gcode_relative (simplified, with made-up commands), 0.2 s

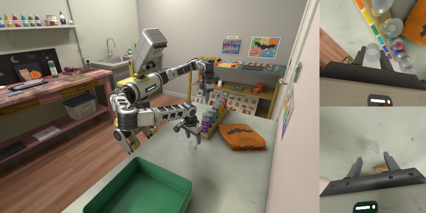R 456 -94 66, 7 25 -97, -96 30 0, 62. L 399 222 169, -1 -1 -100, 68 -74 0, 40. Base. Camera 718 -777 632, -51 73 -45, 83 56 -4

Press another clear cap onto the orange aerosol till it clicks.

T2 G91 G1 X21.7 Y37.7 Z12.2 A0.0 B0.0 C0.0 S35.4
